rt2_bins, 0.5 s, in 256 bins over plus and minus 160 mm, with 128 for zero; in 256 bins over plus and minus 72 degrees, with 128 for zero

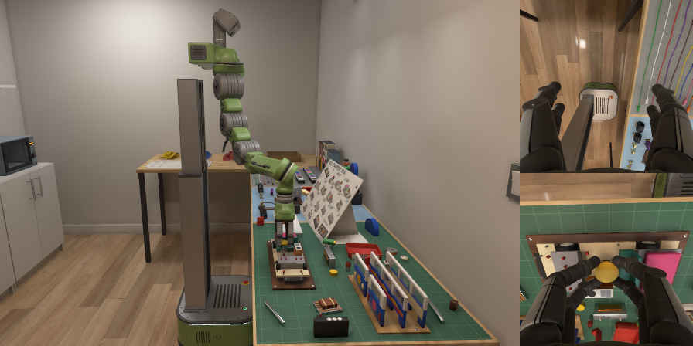R 290 -647 886, 0 0 -100, -1 100 0, 16, tips 18 -16 147, 18 16 146, -18 17 147, -18 -16 146. L 68 547 1006, 0 0 -100, 100 1 0, 126, tips 18 74 147, 18 -74 147, -18 -74 147, -18 74 147. Base. Camera 174 -1763 1407, 3 97 -24, 100 -3 0

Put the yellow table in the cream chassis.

0 128 130 128 128 128 128 255 129 129 127 128 124 126 128 125 127 127 132 127 128 128 128 128 128 128 0 128 128 128 128 128 128 128 128 128 128 128 128 128 128 128
